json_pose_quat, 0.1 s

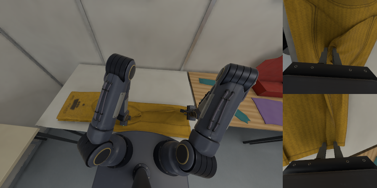R 402 -346 25, 41 0 -91, 91 0 41, 22. L 290 152 32, 21 0 -98, 98 0 21, 14. Base. Head 6 56. Camera 44 6 795, 55 6 -83, 10 -100 0
{"right": {"position": [0.402, -0.346, 0.025], "rotation": [0.148, 0.692, 0.691, 0.148], "gripper": 0.022}, "left": {"position": [0.290, 0.152, 0.032], "rotation": [0.074, 0.702, 0.705, 0.076], "gripper": 0.014}, "base": [0.000, 0.000, 0.000], "head": [0.099, 0.979]}

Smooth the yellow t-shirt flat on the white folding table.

{"right": {"position": [0.392, -0.345, 0.027], "gripper": 0.029}, "left": {"position": [0.283, 0.152, 0.034], "rotation": [0.065, 0.706, 0.703, 0.065], "gripper": 0.029}}
